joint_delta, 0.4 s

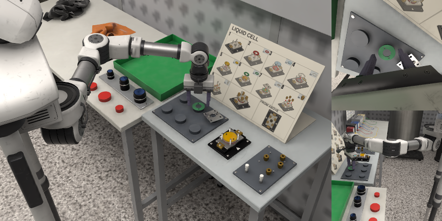R joints -62 96 96 92 85 83 93, 767 157 43, 0 0 -100, 84 -54 0, 62. Torso joints 592. Base. Camera 188 -878 1006, 30 70 -64, 91 -42 -4

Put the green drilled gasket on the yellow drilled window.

R500493507500508492504500 B500500500
